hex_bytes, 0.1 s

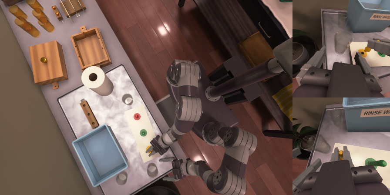R 25 1016 -166, -57 64 -51, -67 0 74, 15. L 107 1027 -264, -82 55 -16, -20 -1 98, 94. Base. Camera 1123, 1 99 16, 100 -1 0

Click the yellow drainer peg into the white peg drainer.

7BE7F881E800800800FFF7FE7FC801800800800000800800800
